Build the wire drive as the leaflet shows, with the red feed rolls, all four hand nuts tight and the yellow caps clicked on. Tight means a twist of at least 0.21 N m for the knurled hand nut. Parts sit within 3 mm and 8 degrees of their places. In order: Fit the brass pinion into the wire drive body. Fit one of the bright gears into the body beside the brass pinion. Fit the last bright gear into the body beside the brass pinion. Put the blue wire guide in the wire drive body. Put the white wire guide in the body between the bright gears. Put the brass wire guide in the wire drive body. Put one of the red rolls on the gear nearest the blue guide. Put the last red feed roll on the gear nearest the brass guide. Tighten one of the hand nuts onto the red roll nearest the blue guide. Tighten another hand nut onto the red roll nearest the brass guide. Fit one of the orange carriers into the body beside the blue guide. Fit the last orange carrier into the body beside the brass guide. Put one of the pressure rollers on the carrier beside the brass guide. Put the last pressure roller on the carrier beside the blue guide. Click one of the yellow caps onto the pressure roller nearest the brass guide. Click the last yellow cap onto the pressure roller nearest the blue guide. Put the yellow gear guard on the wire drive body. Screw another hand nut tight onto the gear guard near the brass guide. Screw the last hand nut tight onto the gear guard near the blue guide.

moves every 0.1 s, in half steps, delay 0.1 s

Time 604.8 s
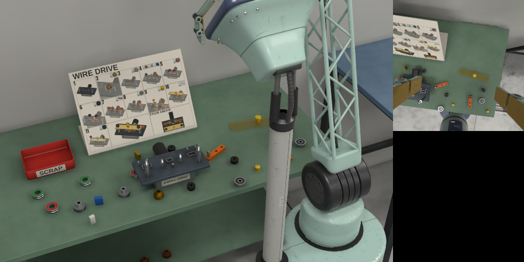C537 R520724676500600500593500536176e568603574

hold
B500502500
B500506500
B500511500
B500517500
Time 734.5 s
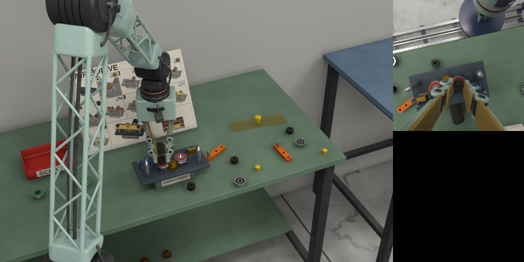C537 R463790603500600500400500498027e438620526

hold
hold
hold
R505480503500492500500
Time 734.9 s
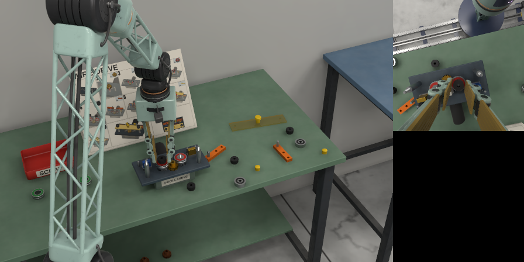C537 R463790603500600500400500500035e438620526

R513460508500482500500
R536452520500466500500
R562458535500450500504
R579468542498440501500
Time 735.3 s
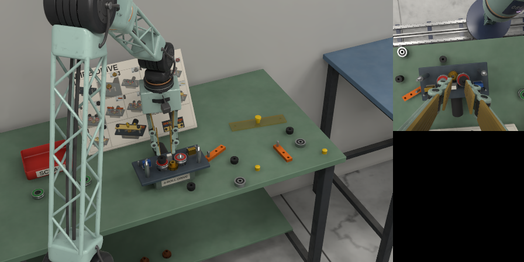C537 R468782606500600500402500481035e438619523

R586480544500438500503
R587492548500438500500
R589496547499438498500
R589500549501440497500
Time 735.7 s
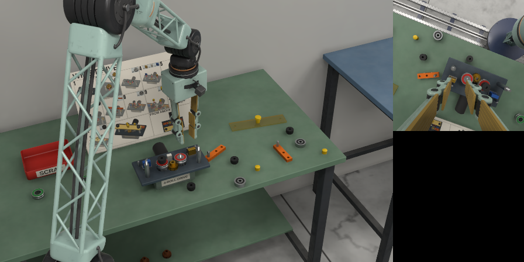C537 R486778616498600500421498439038e446622529

R589504547503440497500
R588506545503438497505
R587508548503438495503
R587510548501440496500
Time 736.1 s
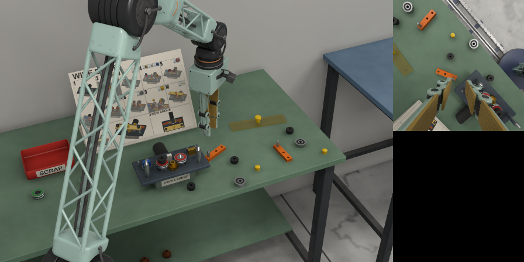C537 R505778626498600499456499410038e457629538

R589512547503440495500
R589516547503440497500
R586516546503438497503
R587520548503438497500
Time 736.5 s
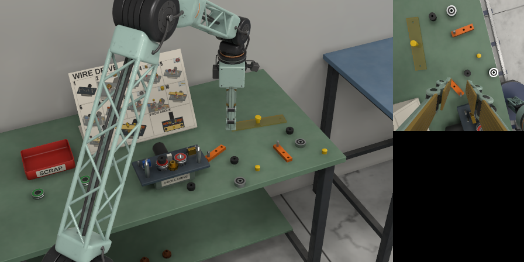C537 R524780636498600499500499400041e468637548

R587520548503440497500
R587520548503440497500
R586522546503438497500
R588526545503438495500
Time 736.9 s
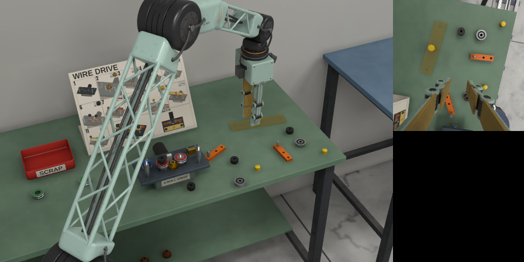C537 R542784646498600499545500411044e480649557

R586528546503438497500
R582530547503440497500
R586532546503440497500
R582538545503440497500
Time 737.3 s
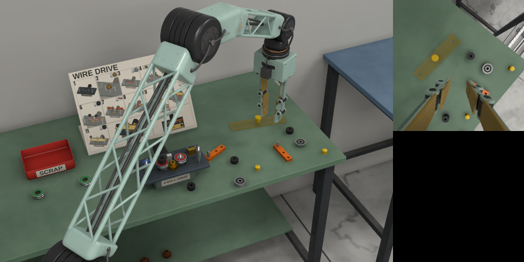C537 R560789655498600499580501440044e493663566

R579542542503440497500
R567546537503446497500
R554548529503456497500
R531542517505472496500
